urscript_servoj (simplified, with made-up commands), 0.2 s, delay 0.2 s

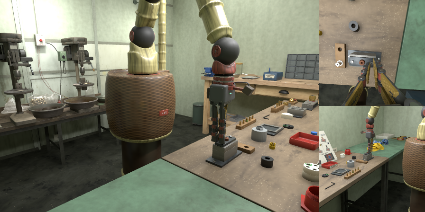R joints 10 29 34 88 0 28 160, 589 -94 907, 0 0 -100, 18 -98 0, 10. Torso joints 338. Base. Camera 963 -682 1174, -74 63 -23, 65 76 -1
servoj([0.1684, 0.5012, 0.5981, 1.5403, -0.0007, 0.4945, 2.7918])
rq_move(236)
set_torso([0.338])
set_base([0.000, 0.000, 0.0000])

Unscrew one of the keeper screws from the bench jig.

servoj([0.1748, 0.5057, 0.5980, 1.5326, 0.0028, 0.4986, 2.1570])
rq_move(241)
